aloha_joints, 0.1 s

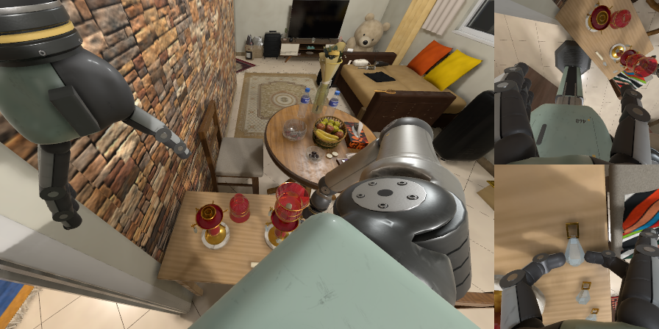R joints 53 77 -124 93 -20 -11 -119, 228 -527 0, 0 -1 -100, -77 -64 1, 24, tips 0 -24 129, 23 91 139, 0 18 130, -23 95 136. L joints 152 10 -97 106 -73 60 -79, 335 -28 671, 0 0 -100, 0 -100 0, 126, tips 0 76 145, 23 -74 147, 0 -74 147, -23 -74 147. Torso joints 857. Base. Camera 115 -52 862, 52 -42 -74, -63 -78 0
[2.657, 0.181, -1.693, 1.853, -1.279, 1.044, -1.373, 1.00, 0.000, 0.076, 0.145, 0.023, -0.074, 0.147, 0.000, -0.074, 0.147, -0.023, -0.074, 0.147, 0.921, 1.350, -2.160, 1.617, -0.352, -0.192, -2.073, 0.19, 0.000, -0.024, 0.129, 0.023, 0.091, 0.139, 0.000, 0.018, 0.130, -0.023, 0.095, 0.136, 0.857, 0.000, 0.000, 0.000]

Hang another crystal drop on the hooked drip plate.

[2.657, 0.181, -1.693, 1.853, -1.279, 1.044, -1.373, 1.00, 0.000, 0.076, 0.145, 0.023, -0.074, 0.147, 0.000, -0.074, 0.147, -0.023, -0.074, 0.147, 0.927, 1.359, -2.157, 1.627, -0.361, -0.195, -2.075, 0.06, 0.000, -0.020, 0.128, 0.023, 0.092, 0.138, 0.000, 0.012, 0.129, -0.023, 0.092, 0.138, 0.857, 0.000, 0.000, 0.000]
